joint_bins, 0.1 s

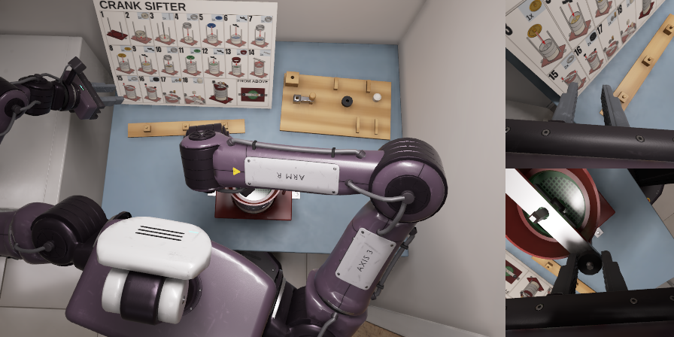R joints 132 9 -93 120 -70 36 136, 285 44 221, 0 0 -100, -95 33 0, 29. L joints 125 118 -115 126 -69 7 -113, 401 377 125, 52 -36 -78, -57 -82 0, 29. Torso joints 720. Base. Camera 115 -102 1109, 22 9 -97, 35 -94 0

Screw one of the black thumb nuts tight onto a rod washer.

125 128 130 128 124 127 159 0 128 128 128 128 128 128 128 68 128 128 128 128
